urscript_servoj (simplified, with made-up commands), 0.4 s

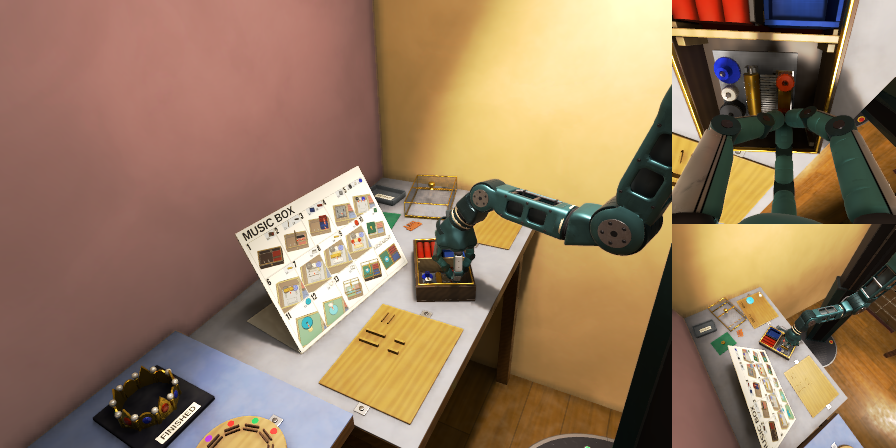R joints 63 7 85 12 -54 162, 277 -354 43, 0 -1 -100, -66 75 -1, 3, tips 0 -9 150, 9 5 150, -8 5 150. Torso joints 823. Base. Camera 727 496 734, -17 -86 -48, -96 25 -10
servoj([1.1070, 0.1194, 1.4898, 0.2064, -0.9341, 2.8194])
rq_move(250)
set_thumb([0.000, -0.009, 0.150])
set_index([0.009, 0.005, 0.150])
set_middle([-0.008, 0.005, 0.150])
set_torso([0.823])
set_base([0.000, 0.000, 0.0000])

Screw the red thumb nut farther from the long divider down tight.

servoj([1.0898, 0.1227, 1.4645, 0.1472, -0.9047, 2.9046])
rq_move(255)
set_thumb([0.000, 0.003, 0.144])
set_index([-0.008, -0.005, 0.139])
set_middle([0.009, -0.005, 0.139])
